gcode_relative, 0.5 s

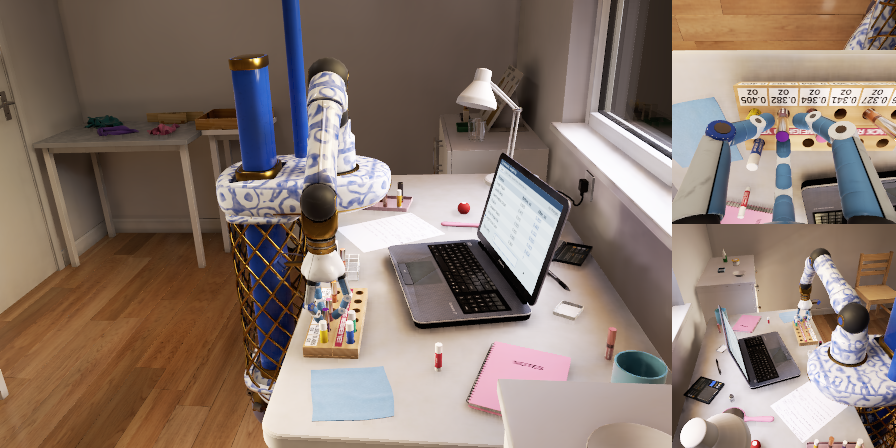R 113 -562 70, -1 -1 -100, 50 87 -1, 25, tips 0 -21 146, 17 10 146, -18 10 146. Base. Camera 307 -1600 695, -14 92 -37, 99 13 -5

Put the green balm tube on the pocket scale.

G91 G1 X9.9 Y-0.1 Z36.4 A0.0 B0.0 C0.0 S29.2
M100 (thumb) 0.0 -2.2 0.0
M100 (index) 2.1 0.9 0.0
M100 (middle) -0.3 1.3 0.0
